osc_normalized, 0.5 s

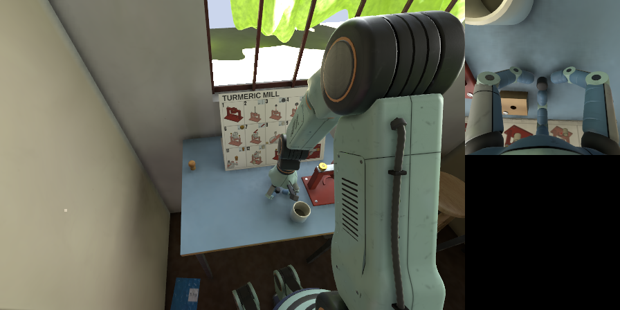R 345 -111 2, 0 0 -100, 62 79 0, 30, tips 0 -23 133, 20 11 133, -20 11 133. Base. Camera 49 183 676, 60 -23 -77, -35 -94 0

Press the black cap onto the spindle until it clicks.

[0.000, 0.000, 0.000, 0.000, 0.000, 0.000, 0.82, 0.000, 0.044, 0.004, -0.051, -0.034, 0.003, 0.050, -0.029, 0.001, 0.000, 0.000, 0.000]
